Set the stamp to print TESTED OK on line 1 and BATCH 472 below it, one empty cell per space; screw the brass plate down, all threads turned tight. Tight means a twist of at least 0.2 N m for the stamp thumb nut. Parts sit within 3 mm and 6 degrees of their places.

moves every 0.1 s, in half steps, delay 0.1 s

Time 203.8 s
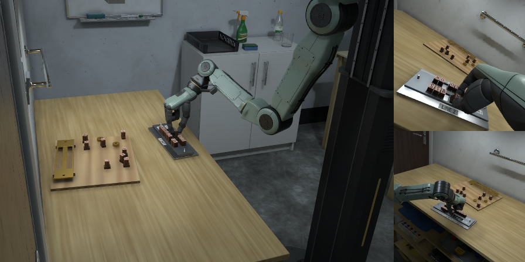C526 R491683632496599488405492469001t520543649i522572651m508554575r487552567e577650594

R504504491514500507500
R502504494509500504500
hold
R500500500
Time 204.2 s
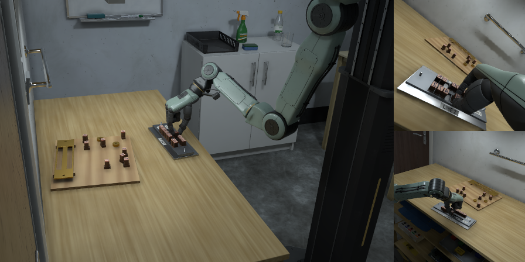C526 R491683630492600497406491468001t520543649i522572651m508554575r487552567e581653588

hold
Rt501507498i500493498
R501502498t500502499i500498499
Rt500499500i500501500
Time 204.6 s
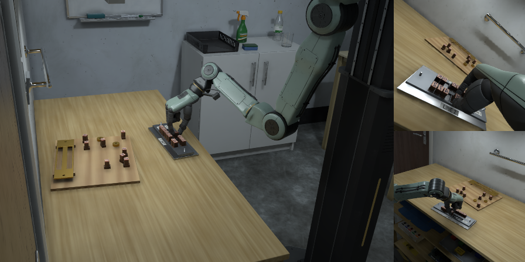C526 R491683630492600497406491468002t520542649i521572651m508554575r487552567e582653588

R500504500
Rt500499500i500501500
Ri500501500
R503496499t501497500i500503500
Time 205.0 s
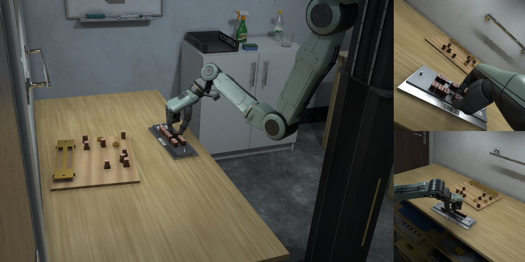C526 R491684630492600497406491468004t520541649i521574651m508554575r487552567e582653588

R503490499t500494500i499506500m500498503r500499504
R502482501t500495500i499504500m500499505r500498506
R492472497500498500500i499501500m500499510r500499506
R478468493r500499507
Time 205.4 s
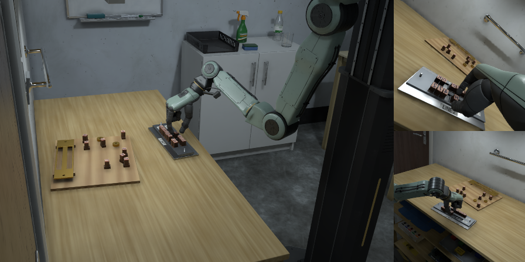C526 R492681630492600497406491468011t520536649i521578651m508553579r487550572e582653588

R446474483500496500500m500500504r500499506
R415484472501494498500m499500503r500498505
R397490468501494498500m499500503r500499503
R387494464500494500500
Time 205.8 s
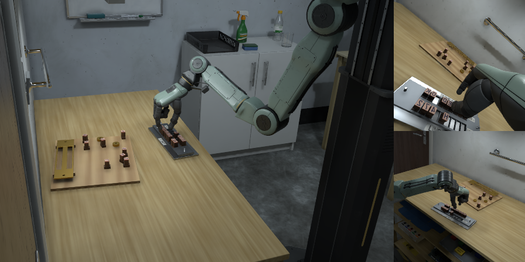C526 R478676626493600497407492464011t520535649i520577651m508553586r487548579e574650592

R386498463500492500500m500500503
R387498464502492501500
R385498464502492501500
R386500463502492501500
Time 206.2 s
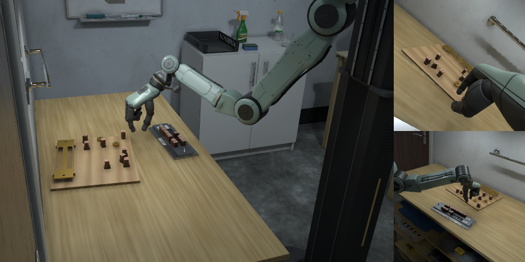C526 R453676618494600497409494459011t520535649i520577651m508552589r487548580e557642595

R395502466502494501500
R407504470501496503500
R421508474501496503500
R438514481501496503500
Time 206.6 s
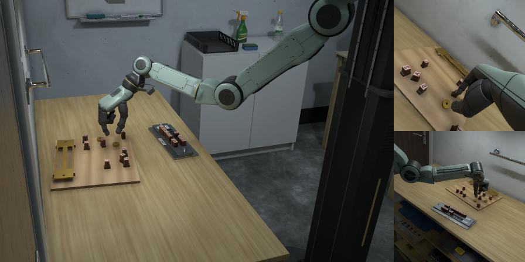C526 R431677611495600497411495455011t520535649i520577651m508552590r487548580e539629596

R462516489
R483512496
R497506501
hold
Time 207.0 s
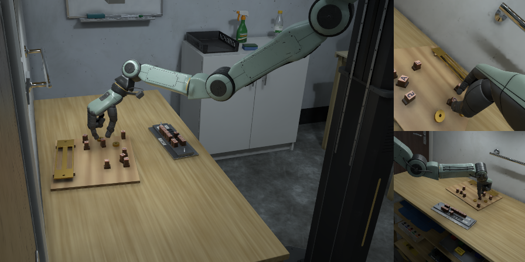C526 R424679608495600497412494453011t520535649i520577651m508552590r487548580e531622596

R502500501500500500500
hold
hold
R503512502
R503522502
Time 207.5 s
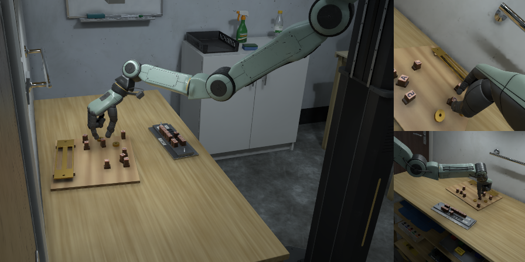C526 R424679609495600497412494453011t520535649i520577651m508552590r487548580e531622596

R502520501
R500512500
hold
hold
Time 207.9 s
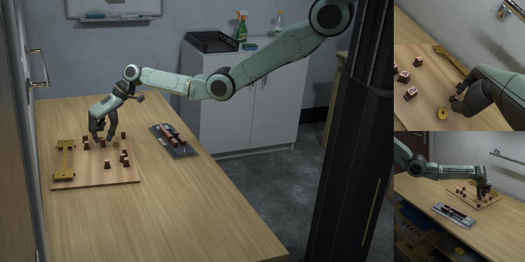C526 R424683609495600497412494453011t520535649i520577651m508552590r487548580e531622597

hold
R498500499t500505500i501494500
Rt500506500i501493500
Rt500506500i501492500
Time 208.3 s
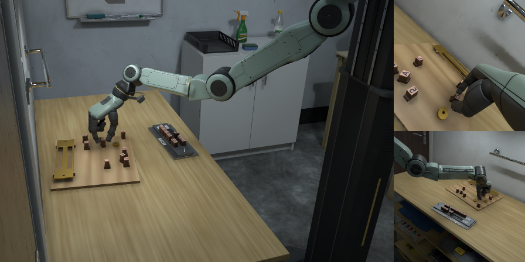C526 R424683609495600497412494453007t520537649i521575651m508552590r487548580e531622597

Rt500506500i501493500
Rt500503499i501496499
Rt500506498i501492497m500500497r500500498
Rt500508497i501491496m500499496r500500496
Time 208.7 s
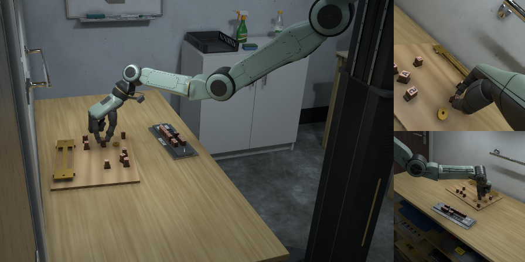C526 R424683609495600497412494453002t520540649i522571651m508552590r487548580e531622597

Rt501509497
R500490500t501510497i501491497m500500496r500500496
R501472498500502500500m500500496r500500497
R508464503500510500500m500500496r500500497
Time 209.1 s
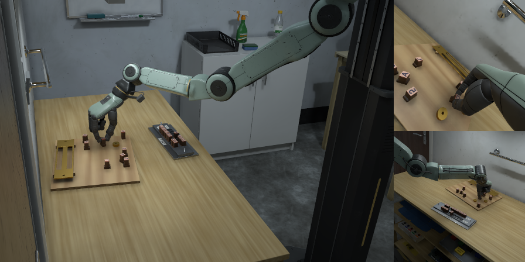C526 R424682609495600497412494454001t519541649i521570650m508552585r487548575e531622597

R520468506500524500500m500500496r500501497
R528474509500534500500
R532476509500540500500m500500496r500501497
R542482513500548500500
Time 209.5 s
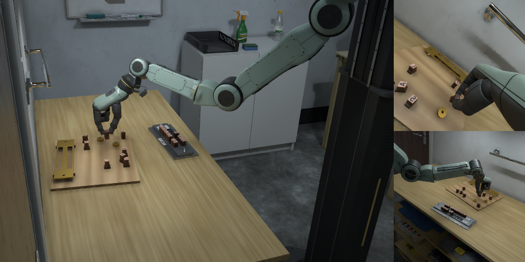C526 R428675610494600499404493472001t519541649i521570650m508552580r487549571e537629593

R551490517501558498500m500501497r500501497
R557496519501564498500
R560498518500568500500
R563502520501572498500m500501499r500501499
